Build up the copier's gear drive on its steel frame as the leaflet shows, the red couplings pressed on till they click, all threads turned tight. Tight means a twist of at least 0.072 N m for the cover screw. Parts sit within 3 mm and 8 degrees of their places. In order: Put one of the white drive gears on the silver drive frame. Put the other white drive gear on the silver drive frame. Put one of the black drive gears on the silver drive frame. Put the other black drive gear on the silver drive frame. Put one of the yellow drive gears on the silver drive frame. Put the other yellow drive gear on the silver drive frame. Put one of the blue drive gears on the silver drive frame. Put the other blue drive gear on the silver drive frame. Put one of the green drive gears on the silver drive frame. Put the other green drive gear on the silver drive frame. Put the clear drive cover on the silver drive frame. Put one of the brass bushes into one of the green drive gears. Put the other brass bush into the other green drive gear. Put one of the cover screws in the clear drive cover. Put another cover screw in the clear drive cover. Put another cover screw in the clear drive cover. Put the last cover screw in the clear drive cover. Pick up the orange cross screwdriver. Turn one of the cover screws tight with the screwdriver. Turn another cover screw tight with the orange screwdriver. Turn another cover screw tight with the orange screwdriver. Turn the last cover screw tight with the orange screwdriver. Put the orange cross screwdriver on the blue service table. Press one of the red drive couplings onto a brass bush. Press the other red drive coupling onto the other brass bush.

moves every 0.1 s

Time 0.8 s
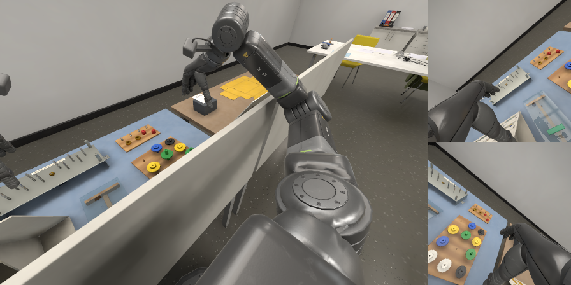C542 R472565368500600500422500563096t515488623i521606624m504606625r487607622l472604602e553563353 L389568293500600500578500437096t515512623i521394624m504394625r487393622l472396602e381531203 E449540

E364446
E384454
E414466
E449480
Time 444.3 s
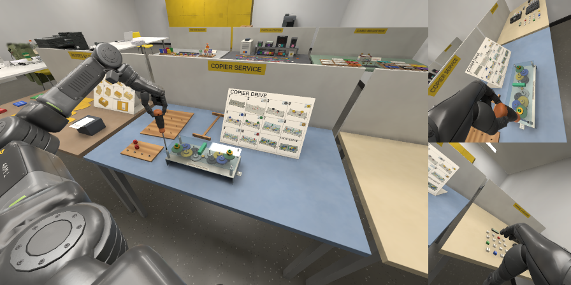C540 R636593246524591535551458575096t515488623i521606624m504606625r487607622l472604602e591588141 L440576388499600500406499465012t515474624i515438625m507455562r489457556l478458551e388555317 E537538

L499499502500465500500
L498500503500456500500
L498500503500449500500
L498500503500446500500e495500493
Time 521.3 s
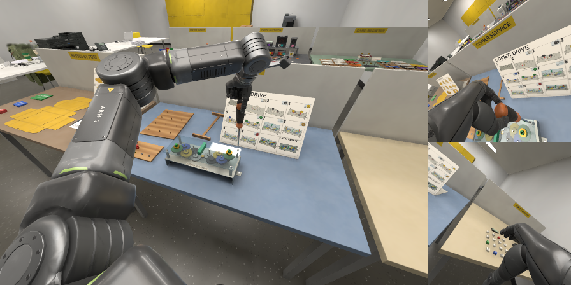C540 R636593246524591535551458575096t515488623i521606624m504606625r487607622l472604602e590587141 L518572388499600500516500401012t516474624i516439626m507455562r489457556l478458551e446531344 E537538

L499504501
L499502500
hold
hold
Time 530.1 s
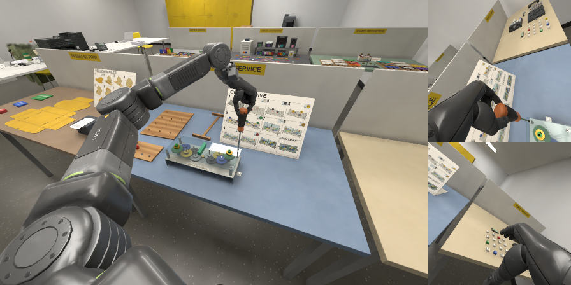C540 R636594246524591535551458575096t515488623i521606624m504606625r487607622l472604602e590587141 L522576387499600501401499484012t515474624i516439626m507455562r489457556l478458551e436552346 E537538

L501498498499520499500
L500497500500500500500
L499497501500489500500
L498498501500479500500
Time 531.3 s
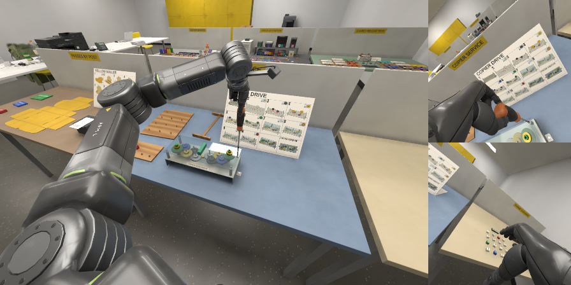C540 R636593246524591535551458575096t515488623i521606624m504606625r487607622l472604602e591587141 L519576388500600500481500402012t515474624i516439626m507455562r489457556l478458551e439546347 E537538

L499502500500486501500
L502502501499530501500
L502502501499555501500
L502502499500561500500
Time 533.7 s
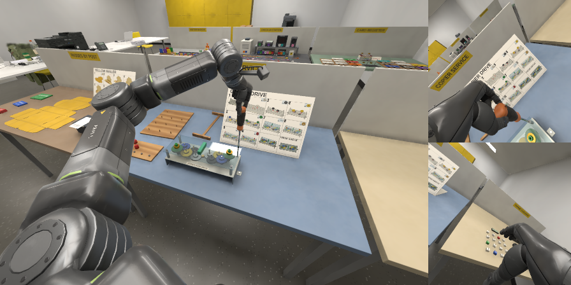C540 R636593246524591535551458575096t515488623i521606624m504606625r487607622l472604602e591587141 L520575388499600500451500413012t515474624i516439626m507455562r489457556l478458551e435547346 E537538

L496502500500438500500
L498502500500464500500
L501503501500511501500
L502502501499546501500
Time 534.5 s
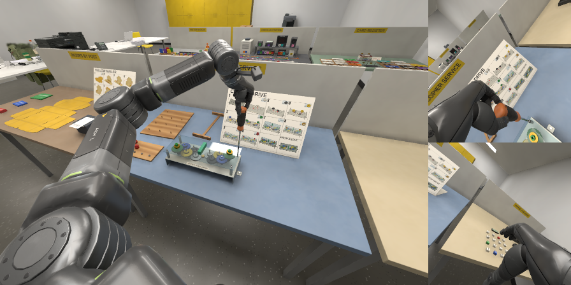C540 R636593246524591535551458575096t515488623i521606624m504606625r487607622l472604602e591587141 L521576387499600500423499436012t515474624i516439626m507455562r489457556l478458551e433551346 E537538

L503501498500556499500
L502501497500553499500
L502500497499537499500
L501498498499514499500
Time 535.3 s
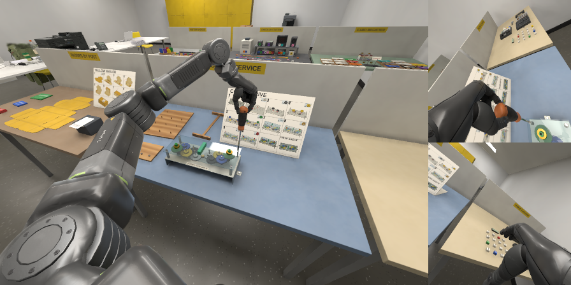C540 R636593246524591535551458575096t515488623i521606624m504606625r487607622l472604602e590587141 L522575387500600500401500483012t515474624i516439626m507455562r489457556l478458551e437554346 E537538

L497500502500457500500
L496500502500450500500
L496501502500445500500
L496501502500442500500
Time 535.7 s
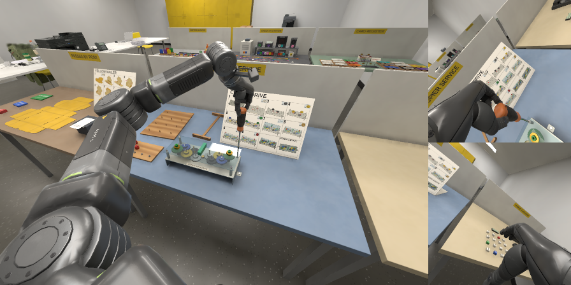C540 R636594247524591535551458575096t515488623i521606624m504606625r487607622l472604602e591587141 L521576388499600500433500426012t515474624i516439626m507455562r489457556l478458551e433551346 E537538

L496501502500439500500
L496502501500438500500
L497502500500460501500
L501503500499506501500
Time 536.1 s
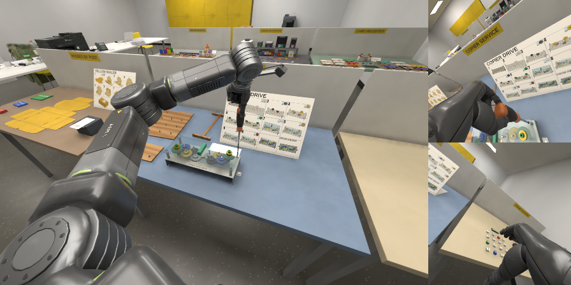C540 R636594247524591535551458575096t515488623i521606624m504606625r487607622l472604602e590587141 L519576388500600500502500400012t515474624i516439626m507455562r489457556l478458551e444549347 E537538

L502502501499543501500
L502502500500559500500
L502502499500560500500
L503501498500559499500
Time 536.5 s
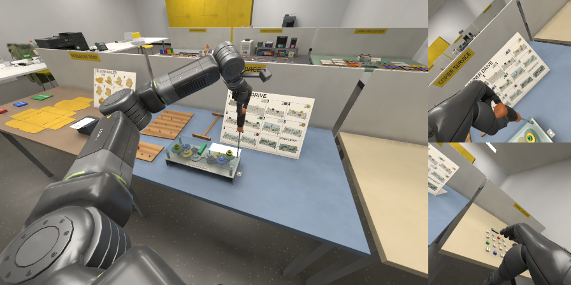C540 R636593247524591535551458575096t515488623i521606624m504606625r487607622l472604602e591587141 L521577388499600500439499421012t515474624i516439626m507455562r489457556l478458551e435553346 E537538

L504501498499557499500
L504501498499556499500
L503501497500555499500
L502500497500538498500
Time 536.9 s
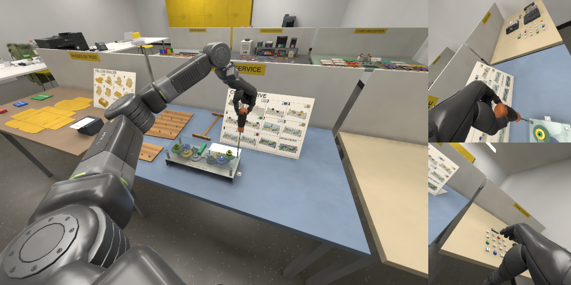C540 R636594247524591535551458575096t515488623i521606624m504606625r487607622l472604602e590587141 L522577387499600501401499487012t515474624i516439626m507455562r489457556l478458551e438556347 E537538

L501498499500515499500
L499497500500497500500
L499497501500487500500e492496499
L498498502500476499500
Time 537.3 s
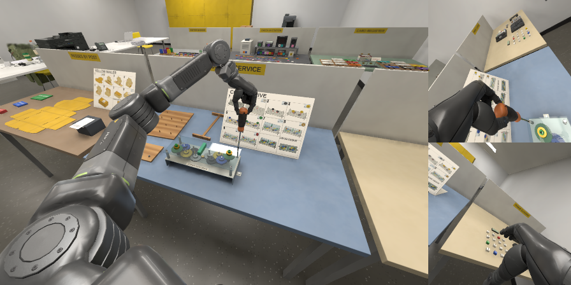C540 R636594246524591535551458575096t515488623i521606624m504606625r487607622l472604602e590587141 L522576386499600501400499492012t515474624i516439626m507455562r489457556l478458551e439555347 E537538

L498499502500467500500
L497500502500458500500
L497500502500450500500
L496501502500445500500
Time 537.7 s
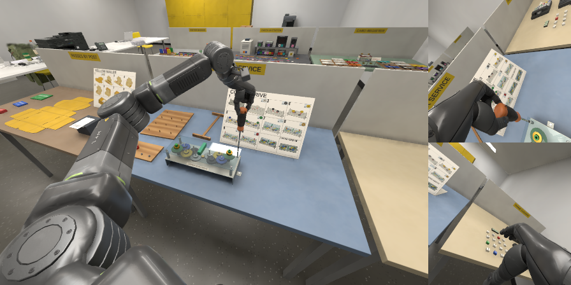C540 R636593246524591535551458575096t515488623i521606624m504606625r487607622l472604602e591587141 L521576387499600500420499440012t515474624i516439626m507455562r489457556l478458551e434554346 E537538

L496501502500442500500
L496501502500440500500
L496502501500438500500
L497502500500459500500
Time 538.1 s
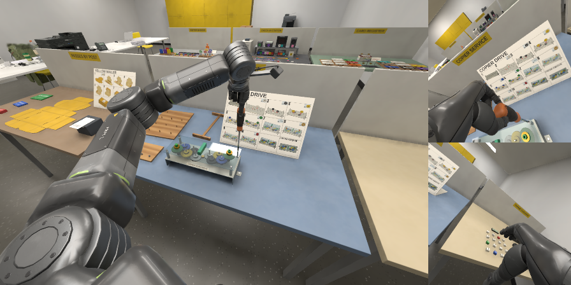C540 R636593246524591535551458575096t515488623i521606624m504606625r487607622l472604602e591587141 L519576388500600500490500401012t515474624i516439626m507455562r489457556l478458551e443551347 E537538

L500503500500505501500
L502502501499543501500
L502502500499559500500
L502502499499560500500
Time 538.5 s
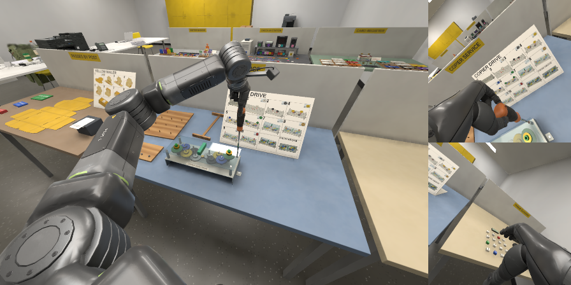C540 R636593247524591535551458575096t515488623i521606624m504606625r487607622l472604602e590587141 L520576388499600500456499410012t515474624i516439626m507455562r489457556l478458551e437553347 E537538

L503502498500559499500
L504502498500557499500
L504501498500556499500
L503501497500555499500
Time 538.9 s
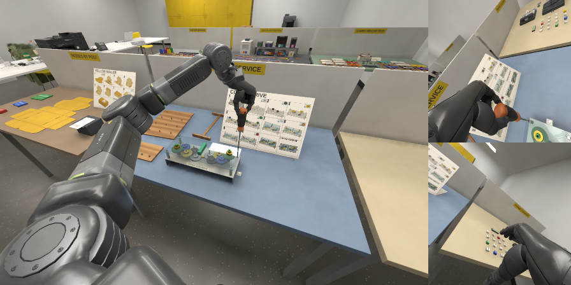C540 R636593246524591535551458575096t515488623i521606624m504606625r487607622l472604602e591587141 L522576387499600501405499468012t515474624i516439626m507455562r489457556l478458551e436557347 E537538

L502501497499540499500
L501501498499519499500e511498502
hold
hold
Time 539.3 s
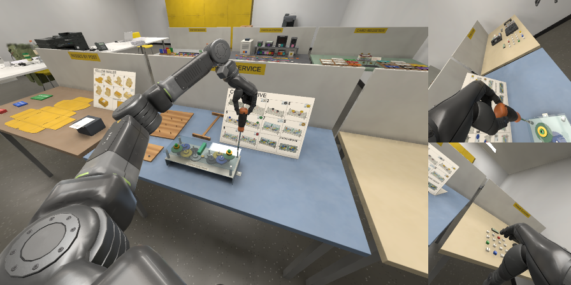C540 R636593246524591535551458575096t515488623i521606624m504606625r487607622l472604602e590587141 L522576386500600501400500503012t515474624i516439626m507455562r489457556l478458551e441556347 E537538

hold
L499499501500498499500
L499497501500495500500
L499497501500490500500
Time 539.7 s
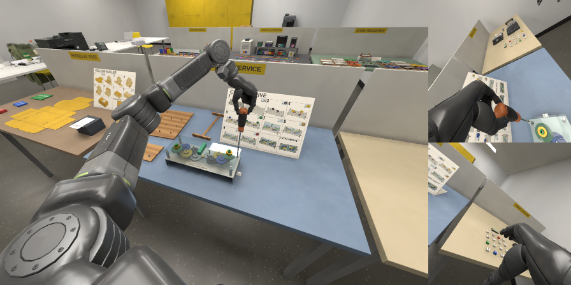C540 R636593246524591535551458575096t515488623i521606624m504606625r487607622l472604602e590587141 L522576386500600501400500500012t515474624i516439626m507455562r489457556l478458551e440556347 E537538

L500498501500485500500t502491498i502511496
L499499502500475500500
L498499502500465500500
L497499503500455500500
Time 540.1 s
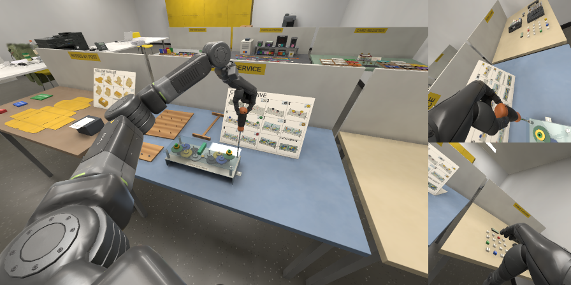C540 R636593246524591535551458575096t515488623i521606624m504606625r487607622l472604602e590587141 L522576387499600500405499468012t516474624i516440625m507455562r489457556l478458551e436556346 E537538

L496500503500449500500
L496500502500445500500
L496501501500441500500
L496501501500439500500
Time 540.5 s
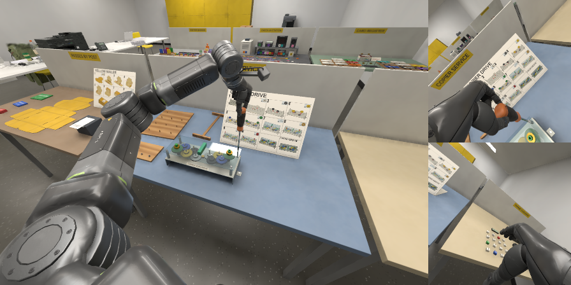C540 R636593246524591535551458575096t515488623i521606624m504606625r487607622l472604602e591587141 L520576388499600500453499412012t516474625i516440625m507455562r489457556l478458551e437554347 E537538

L496502500500438500500
L498502500500468500500
L501502500500515501500
L501502501500549501500
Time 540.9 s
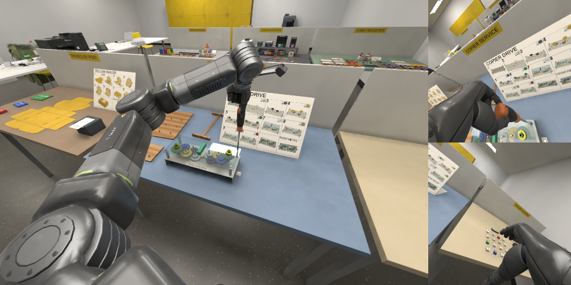C540 R636594246524591535551458575096t515488623i521606624m504606625r487607622l472604602e590587141 L519576388500600500491500400012t516475625i516440625m507455562r489457556l478458551e443553348 E537538

L502502500500561500500
L503501499500562500500
L504501499500559499500
L504501498499557499500
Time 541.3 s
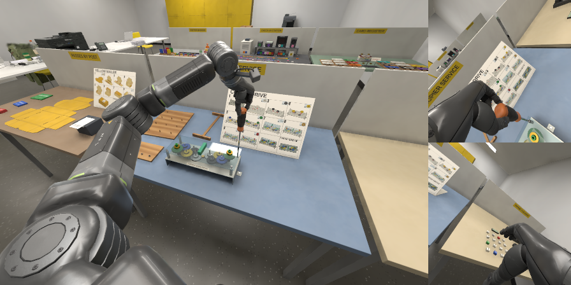C540 R636593246524591535551458575096t515488623i521606624m504606625r487607622l472604602e591587141 L521576387499600501421499439012t517475625i516440625m507455562r489457556l478458551e435557346 E537538

L504501497499557499500
L503501497500552499500
L502499498500531498500
L500497499500509499500t500490498i501509497
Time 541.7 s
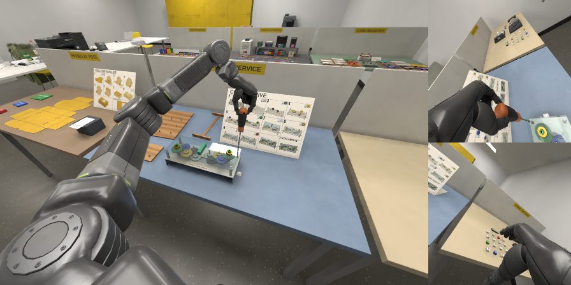C540 R636593246524591535551458575096t515488623i521606624m504606625r487607622l472604602e590587141 L522576386500600501400500500012t517475625i516440625m507455562r489457556l478458551e441558347 E537538

L499497500500492500500e493496499
L499497501500483500500
L498498502499473499500
L498499502500464499500
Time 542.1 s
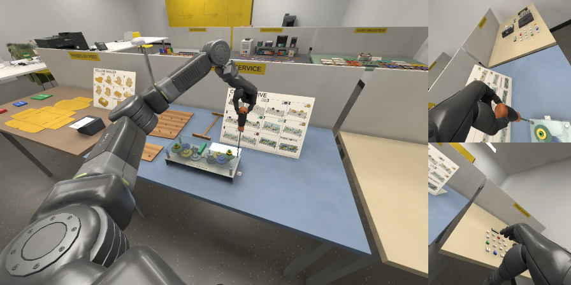C540 R636593246524591535551458575096t515488623i521606624m504606625r487607622l472604602e590587141 L522576387500600500402500479012t516474624i516439625m507455562r489457556l478458551e438557347 E537538

L497500503500455500500
L497500502500448500500e492489498
L496500502500444500500
L496501502500442500500
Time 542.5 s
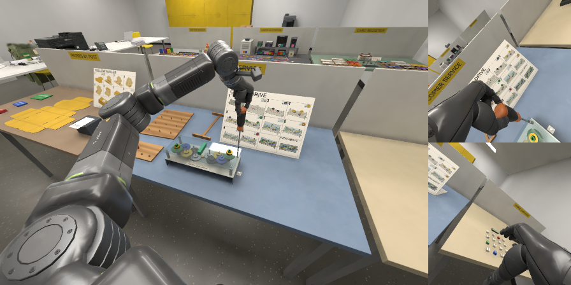C540 R636593246524591535551458575096t515488623i521606624m504606625r487607622l472604602e591587141 L520576388499600500438500421012t516474624i516439625m507455562r489457556l478458551e435554346 E537538

L496501501500440500500
L496502500500440500500e537489504
L498502500500472500500
L501502501500519501500
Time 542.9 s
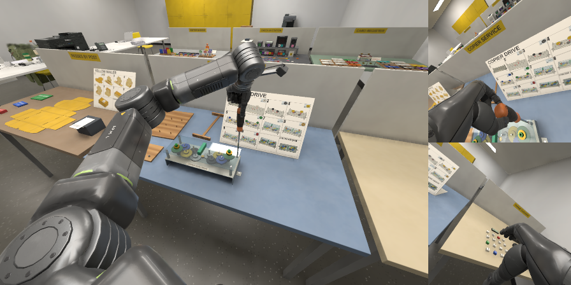C540 R636593247524591535551458575096t515488623i521606624m504606625r487607622l472604602e590587141 L519576388500600500502500400012t516474624i516439625m507455562r489457556l478458551e445551348 E537538

L502502501499550501500
L502501500499560500500
L503501499500560499500
L504501498500558499500
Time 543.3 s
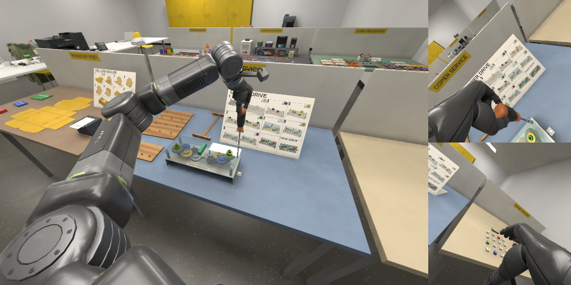C540 R636593247524591535551458575096t515488623i521606624m504606625r487607622l472604602e591587141 L521577388499600500434499425012t516474624i516439625m507455562r489457556l478458551e435555346 E537538

L504501497500556499500
L504501497500557499500
L503500497500552499500
L501499498499531498500
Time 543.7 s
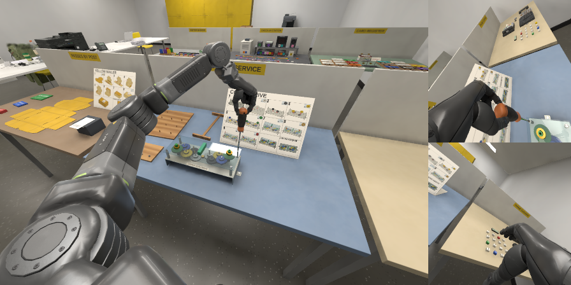C540 R636593246524591535551458575096t515488623i521606624m504606625r487607622l472604602e590587141 L522576387499600501400499492012t516474624i516439625m507455562r489457556l478458551e439557347 E537538

L500497499499508499500
L499497500500492500500
L499497501500483500500
L498499502500474499500
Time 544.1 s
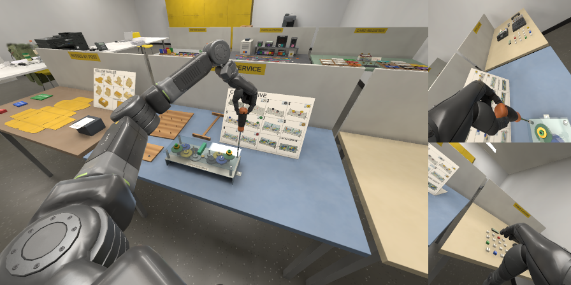C540 R636593246524591535551458575096t515488623i521606624m504606625r487607622l472604602e590587141 L522576387499600500401499489012t516474624i516439625m507455562r489457556l478458551e439557347 E537538

L498499503500464500500
L497500503500454500500
L497500502500449500500
L496500502500444500500
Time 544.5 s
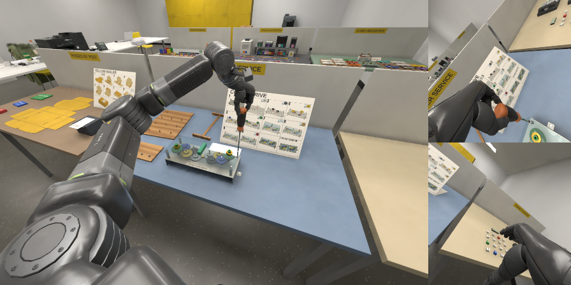C540 R636593246524591535551458575096t515488623i521606624m504606625r487607622l472604602e591587141 L521576388499600500424499435012t516474624i516439625m507455562r489457556l478458551e435556346 E537538

L496501501500442500500
L496501501500439500500
L496502500500440500500
L498502500500472500500
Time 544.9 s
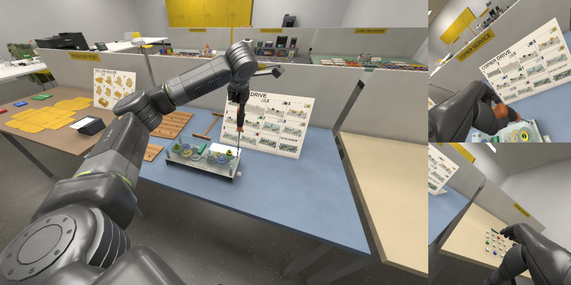C540 R636593247524591535551458575096t515488623i521606624m504606625r487607622l472604602e590587141 L519576388500600500496500400012t516474624i516439625m507455562r489457556l478458551e445554348 E537538

L501502501500519501500
L501502501499551501500
L502502500500562500500
L503501498500562499500
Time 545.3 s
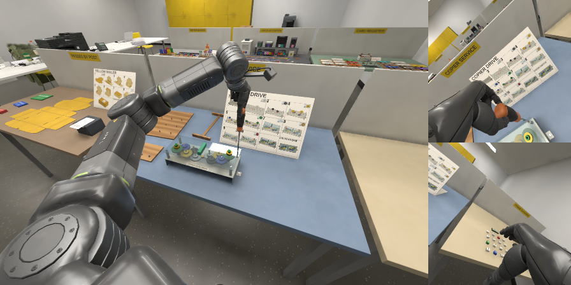C540 R636593247524591535551458575096t515488623i521606624m504606625r487607622l472604602e591587141 L520577388499600500449499414012t516474624i516439625m507455562r489457556l478458551e437556347 E537538

L504501498500560499500
L505501498500559499500
L504501497500558499500
L503501497500549499500
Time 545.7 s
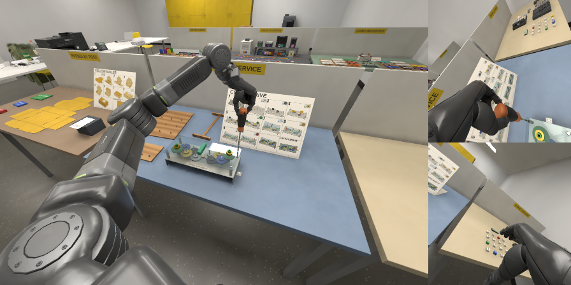C540 R636593246524591535551458575096t515488623i521606624m504606625r487607622l472604602e590587141 L522577387499600501402499478012t516474624i516439625m507455562r489457556l478458551e438559347 E537538

L501501498499529499500e515498502
L500501499499511499500
hold
hold
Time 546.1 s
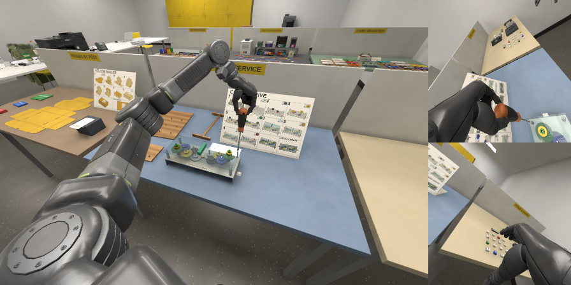C540 R636593247524591535551458575096t515488623i521606624m504606625r487607622l472604602e590587141 L522577386500600501400500504012t516474624i516439625m507455562r489457556l478458551e442559348 E537538

L500499500500498500500
L500497500500495500500
L500497500499490500500
L499497501499484500500
